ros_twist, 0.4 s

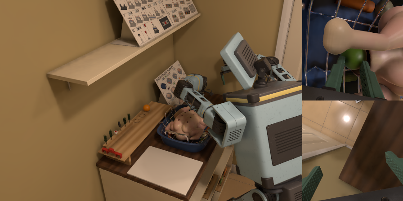R 593 -204 226, -27 -10 -96, 21 96 -16, 110. L 512 136 110, -29 32 -90, -56 71 43, 27. Base. Camera -855 936 1097, 82 -29 -49, -36 -93 -7

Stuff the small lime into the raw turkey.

right_twist: {linear: {x: 0.000, y: 0.000, z: 0.000}, angular: {x: 0.00, y: 0.00, z: 0.00}}
right_gripper: {position: 0.110}
left_twist: {linear: {x: -0.008, y: 0.010, z: 0.003}, angular: {x: 0.02, y: 0.02, z: 0.00}}
left_gripper: {position: 0.017}
cmd_vel: {linear: {x: 0.000, y: 0.000}, angular: {z: 0.000}}
